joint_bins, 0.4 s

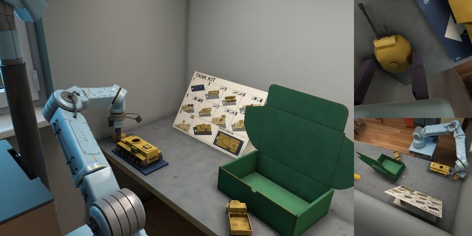R joints 91 -63 114 78 -96 -89 72, 387 513 35, 0 1 -100, -42 -91 0, 57. Torso joints 430. Camera -233 -529 663, 62 67 -41, 73 -68 1

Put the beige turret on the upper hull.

128 124 129 128 130 131 126 203 128
